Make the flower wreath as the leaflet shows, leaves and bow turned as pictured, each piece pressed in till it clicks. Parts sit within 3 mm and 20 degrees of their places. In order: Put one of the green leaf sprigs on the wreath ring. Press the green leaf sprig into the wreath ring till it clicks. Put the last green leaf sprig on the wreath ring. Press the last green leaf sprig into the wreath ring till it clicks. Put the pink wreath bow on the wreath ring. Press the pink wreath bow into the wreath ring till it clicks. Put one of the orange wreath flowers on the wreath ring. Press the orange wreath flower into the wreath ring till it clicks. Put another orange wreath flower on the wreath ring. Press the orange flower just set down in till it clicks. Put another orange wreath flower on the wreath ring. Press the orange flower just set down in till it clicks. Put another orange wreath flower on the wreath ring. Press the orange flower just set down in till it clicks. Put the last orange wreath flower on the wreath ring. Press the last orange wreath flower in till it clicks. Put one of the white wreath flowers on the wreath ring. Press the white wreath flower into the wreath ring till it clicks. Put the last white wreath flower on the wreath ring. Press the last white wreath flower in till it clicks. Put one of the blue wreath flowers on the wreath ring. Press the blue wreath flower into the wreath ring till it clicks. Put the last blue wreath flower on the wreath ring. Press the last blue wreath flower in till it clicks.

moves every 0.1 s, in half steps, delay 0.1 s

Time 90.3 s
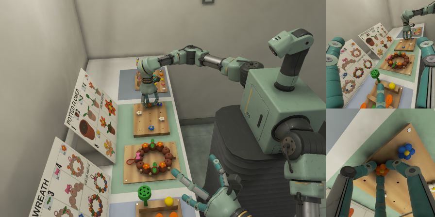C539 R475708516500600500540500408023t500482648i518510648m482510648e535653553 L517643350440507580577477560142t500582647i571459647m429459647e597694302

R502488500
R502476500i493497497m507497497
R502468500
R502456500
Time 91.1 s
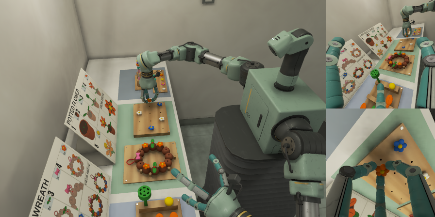C539 R475698514500600500540500408022t500482647i517510647m483510647e534647553 L517643350440507580577477560142t500582647i571459647m429459647e597694302

R536484388
R539496380e456496452
R539496380e451496443
R539498378e450496437
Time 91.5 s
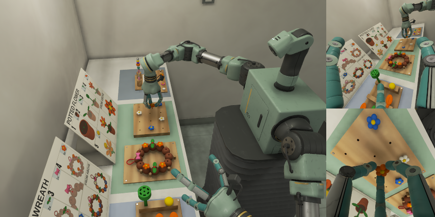C539 R481693494500600500541500409022t500482647i517510647m483510647e527644546 L517643350440507580577477560142t500582647i571459647m429459647e597694302

R539498380500498500500
R539498380
R539496380
R539498378
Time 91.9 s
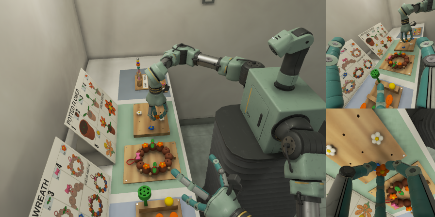C539 R489694468500600501542501409022t500482647i517510647m483510647e516641530 L517643350440507580577477560142t500582647i571459647m429459647e597694303

R539498380498498500500
R539498380e461498402
R536496382
R536498386
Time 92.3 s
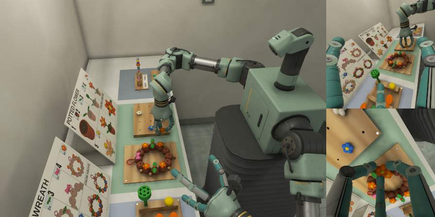C539 R495693448500600501542501409022t500482647i517510647m483510647e510639516 L517643350440507580577477560142t500582647i571459647m429459647e597694302

R532500397
R526510425
R516518454
R508516483
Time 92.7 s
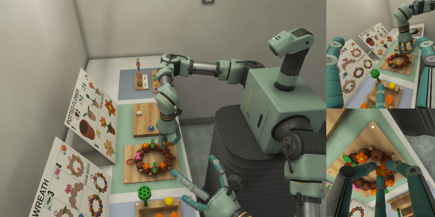C539 R501695427500600501542501409022t500482647i517510647m483510647e505638496 L517643350440507580577477560142t500582647i571459647m429459647e597694302

R505508497
hold
hold
hold
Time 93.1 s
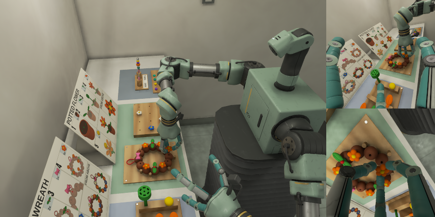C539 R502697425500600500542500409022t500482647i517510647m483510647e505639495 L517643350440507580577477560142t500582647i571459647m429459647e597694302

R500506500
R500514500
R500516502
R502514502
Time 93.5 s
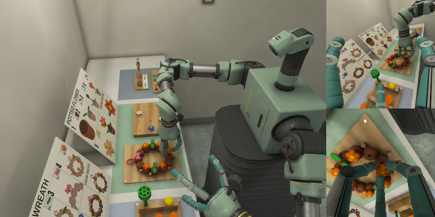C539 R501699425500600500542500409022t500482647i517510647m483510647e505641495 L517643350440507580577477560142t500582647i571459647m429459647e597694302

R502510502
R502510502i492497496m508498496
R502508502
R502510502
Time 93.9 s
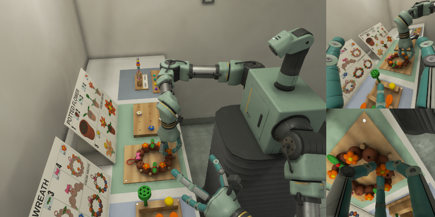C539 R501701425500600500542500409022t500482647i517510647m483510646e505643495 L517643350440507580577477560142t500582647i571459647m429459647e597694302

Re500516498
hold
hold
hold
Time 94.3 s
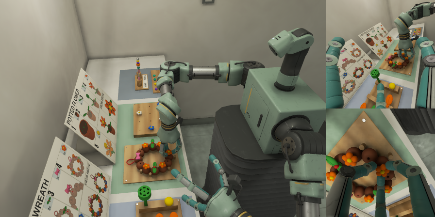C539 R501702425500600500542500409022t500482647i517510646m483510646e505645495 L517643350440507580577477560142t500582647i571459647m429459647e597694302

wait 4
R502496502t500502499i496499499m504498499
R502494502t500500501i499500500m501500500
R502486502t500498500i501501500m499501500
R503480505t500497500i502501500m498501500
R503476505t500496499i503502499m497502499
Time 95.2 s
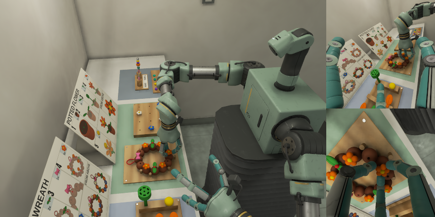C539 R501702425500600500542500409025t500481647i518510647m482511647e505644495 L517643350440507580577477560142t500582647i571459647m429459647e597694302

R505478507t500492500i506503500m494503500
R514484516t500494500i504502500m496502500
R525492526
R525500526
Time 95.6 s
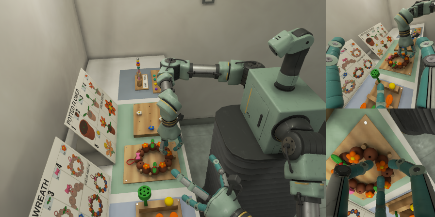C539 R503698427500600500542500409037t500474647i523513647m477513646e505641498 L517643350440507580577477560142t500582647i571459647m429459647e597694302

R518506519
R507514511
R503520505
R502524502
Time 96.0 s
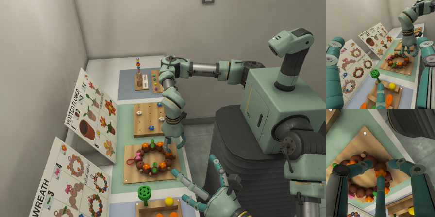C539 R506699430500600500542500409038t500473647i524513647m477514647e505641500 L517643350440507580577477560142t500582647i571459647m429459647e597694302

R504524503
R503522505
R501516504m495503504
R501502504m493504505
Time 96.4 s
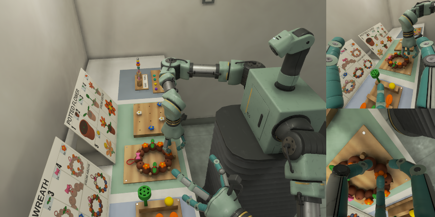C539 R505702430499600499542500409034t500473647i524513647m481511643e506644500 L518643350440507580577477560142t500582647i571459647m429459647e597694302

R501488508m492505505
R498472526m491505505
R492462547m492504504e508480544
R485468579m498501501
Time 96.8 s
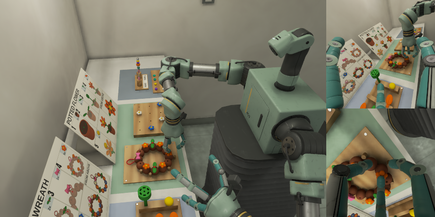C539 R505699432500600500542500409040t500473647i524513647m474515648e506640504 L517644350440507580577477560142t500582647i571459647m429459647e597694302

R480484602m503498499
R476494616500502500500m504498498
R476500620m503498498
R476500620
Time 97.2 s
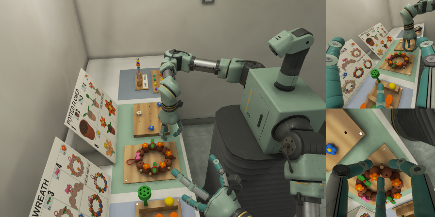C539 R501696448500600500542500409039t500473647i524513647m475515648e510640518 L517643350440507580577477560142t500582647i571459647m429459647e597694302

R476500618e549516596
R476498618e553518586
R476502616500502500500e556520580
R478514604e550522565 Le494500499
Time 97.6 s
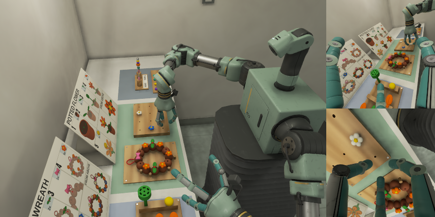C539 R497696470500600499542500409038t500473647i524513647m477514647e520643537 L517643350440507580577477560142t500582647i571459647m429459647e597694302

R482528584502502500500e542528550
R489540551
R497546524
R501540504
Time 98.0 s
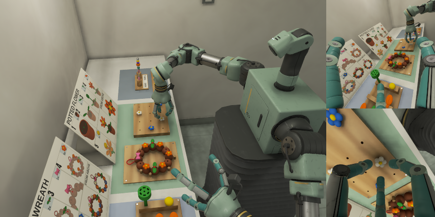C539 R493701487500600500540500409038t500473647i524513647m477514647e528647547 L517643350440507580577477560142t500582647i571459647m429459647e596694302

R502530500
R502516500
hold
hold
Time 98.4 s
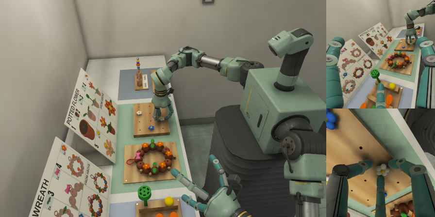C539 R493708487500600500540500409038t500473647i524513647m477514647e529652547 L517643350440507580577477560142t500582647i571459647m429459647e597694302

hold
R502500498t500505500i496498500m504498500
R501502496i495498500
Rt500505500i495498500m504497500
Rt500505500i495498500m504497500
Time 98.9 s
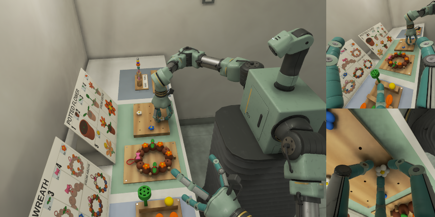C539 R493708487500600500541500409032t500477647i521512647m479512647e529652547 L517643350440507580577477560142t500582647i571459647m429459647e597694302

Rt500505500i495498500m504497500
Rt500505500i495497500m505498500
Rt500502499i498499499m502499499
Rt500504498i494497497m507497497
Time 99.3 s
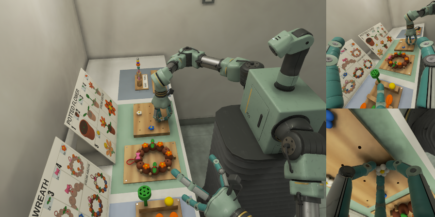C539 R493708487500600500541500409024t500482647i518510647m482510647e529652547 L517643350440507580577477560142t500582647i571459647m429459647e597694302

R502496502t500505497i493496496m507496496
R502486500t500504498
R502476500
R502470500m506497497
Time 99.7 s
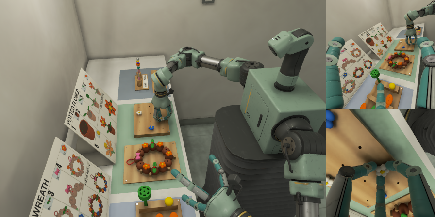C539 R493707487500600500540500409022t500482646i517510646m482510646e529651547 L517643350440507580577477560142t500582647i571459647m429459647e597694302

R502460500i493497497
R500452498
R491444477500502500500
R480444451500506500500
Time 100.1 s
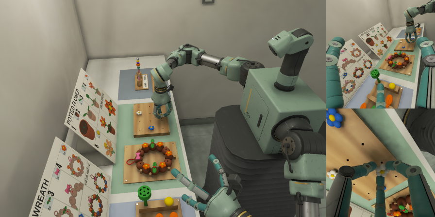C539 R493701487500600500540500409022t500482646i517510646m482510646e528647547 L517643350440507580577477560142t500582647i571459647m429459647e597694302

R470460423500508500500
R462482406500510500500
R460496396500510500500
R458498395500512500500
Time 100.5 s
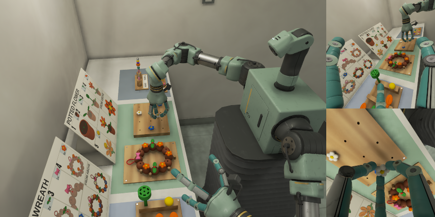C539 R487694474500600500536500407022t500482646i517510646m482510646e520641536 L517643350440507580577477560142t500582647i571459647m429459647e597694302

R460496396498512502500e451502398
R460496396498512502500e458504395
R460498396498510502500e464506394
R460498398500510502500e471502391
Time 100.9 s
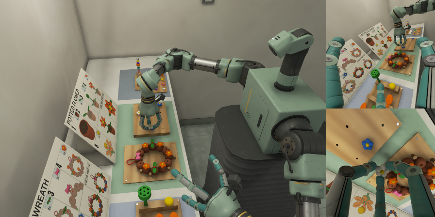C539 R479693454500600500529500404022t500482646i517510646m482510646e510640517 L517643350440507580577477560142t500582647i571459647m429459647e597694302

R463498404500510502500
R467502415500510502500
R476510440
R487518466498504502500
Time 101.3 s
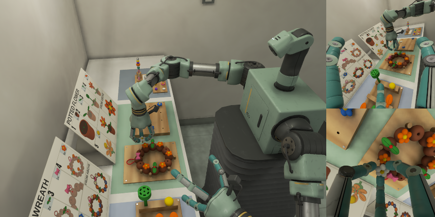C539 R471694433500600500522500402022t500482646i517510646m482510646e505640494 L517643350440507580577477560142t500582647i571459647m429459647e597694302

R496516487
hold
hold
hold
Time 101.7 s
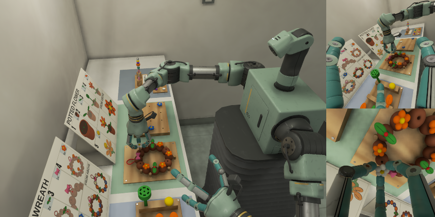C539 R469697430500600500521500402022t500482646i517510646m482510646e505642492 L517643350440507580577477560142t500582647i571459647m429459647e597694302

R502506502
R502514502
R502518502
R502514502
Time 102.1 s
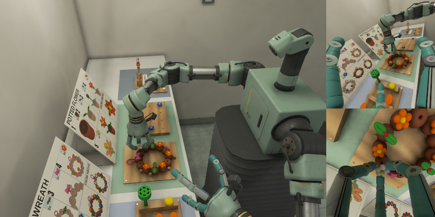C539 R469699430500600500521500402022t500482646i517510646m482510646e505643492 L517643350440507580577477560142t500582647i571459647m429459647e597694302

R502510500
R502508500
R502508500
R504510503
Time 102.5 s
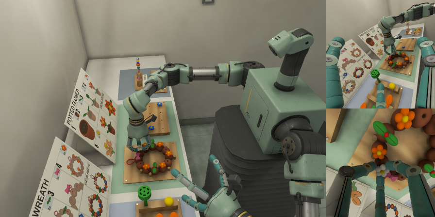C539 R469701430500600500521500402022t500482646i517510646m482510646e505646492 L517643350440507580577477560142t500582647i571459647m429459647e597694302

hold
hold
hold
R502496502i495498498m505499498
R502494502t500501500i498499500m502500500
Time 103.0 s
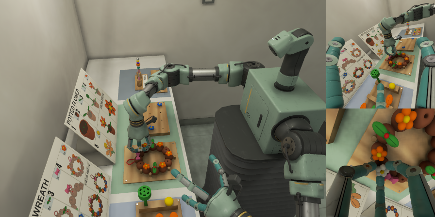C539 R469703430500600500521500402022t500482646i517510646m482510646e505646492 L517643350440507580577477560142t500582647i571459647m429459647e597694302

R502486502t500499500i501500500m499500500
R502478502t500498500i502501500m498501500
R504476503t500496500i503502500m497501500
R507478505t500495500i504502500m496502500
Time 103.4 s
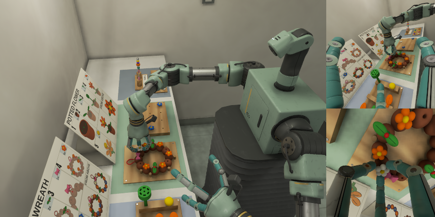C539 R469701430500600500521500402025t500481647i519510647m481510647e505645492 L517643350440507580577477560142t500582647i571459647m429459647e597694302

R518484515t500494500i504503500m496502500
R527490522t500495500
R527500522m499501500
R520506515
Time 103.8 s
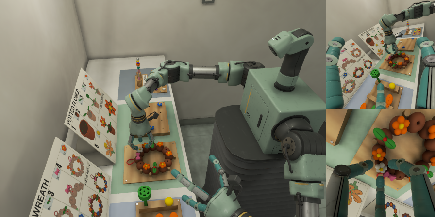C539 R473698433499600500521500402037t500474647i523513647m477513647e505643496 L517643350440507580577477560142t500582647i571459647m429459647e597694302

R511514508502500498500m500501500
R506518503
R502522500
R502526502
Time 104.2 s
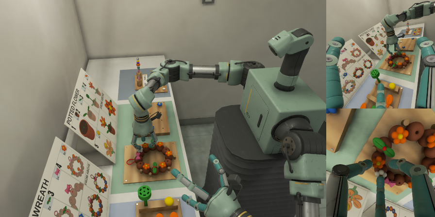C539 R474700434500600500521500402037t500473647i523513647m478512645e505644497 L517643350440507580577477560142t500582647i571459647m429459647e597694302

Rm497502502
Rm495504504
R503504505m493505505
R503488506m492505505
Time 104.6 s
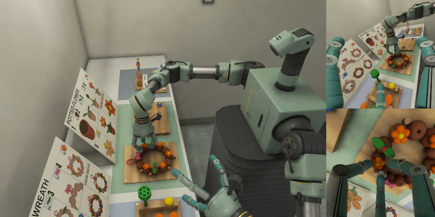C539 R474701433499600500521500402034t500473647i523514647m481511643e505645497 L518643350440507580577477560142t500582647i571459647m429459647e597694302

R499474524500498498500m491505505
R494462546500496500500m491505504
R487468577500492500500m496502501
R484482601500490500500m502499499
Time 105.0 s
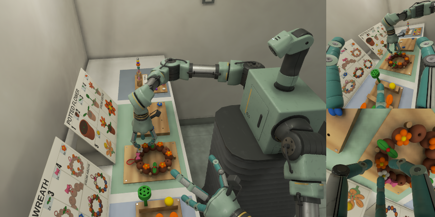C539 R473697439500600500523500403041t500473647i523514647m473516649e506642503 L517643350440507580577477560142t500582647i571459647m429459647e597694302

R480496614500490498500m504497498
R480498616500490498500e524520576
R480498614500490500500
R480498614500490500500
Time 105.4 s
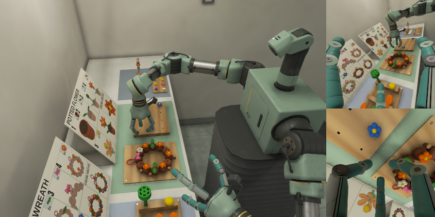C539 R470696457500600500528500404039t500473647i523514647m475514647e509643515 L517643350440507580577477560142t500582647i571459647m429459647e597694302

R480500614502490500500
R480498616502490500500
R480498616502488500500
R481502612500490500500
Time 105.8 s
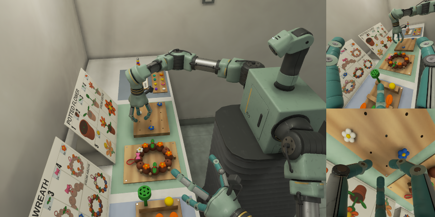C539 R466696478500600500535500406038t500473647i523514647m476514647e515645528 L517643350440507580577477560142t500582647i571459647m429459647e597694303

R485516597500490500500
R487530577
R494542546
R497544520500498502500
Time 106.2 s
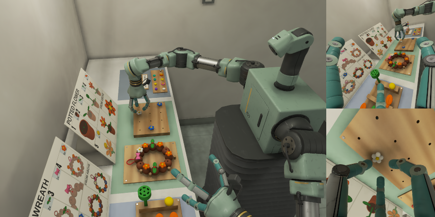C539 R462700498501600500541500409038t500473647i523514647m476514647e521650537 L517643350440507580577477560142t500582647i571459647m429459647e597694303

R501538504
R502528500
R502514500
hold
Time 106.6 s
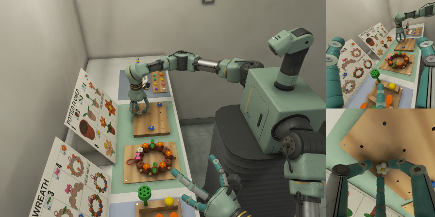C539 R462707499500600500541500409038t500473647i523514647m476514647e521653538 L517643350440507580577477560142t500582647i571459647m429459647e597694303

hold
R502498500
hold
Rt500504500i496498500m505497500
R502500498t500505500i495497500
R504502499t500505500m506497500
